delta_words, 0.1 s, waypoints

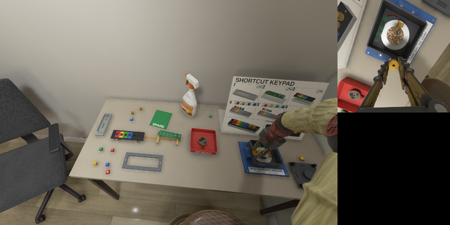R 478 767 361, -1 100 0, 38 1 -92, 26. Base. Camera 878, 0 77 64, 100 0 0

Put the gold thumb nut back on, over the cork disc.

R right 67 down 6 away 20 ccw 13 close 11 B500500500
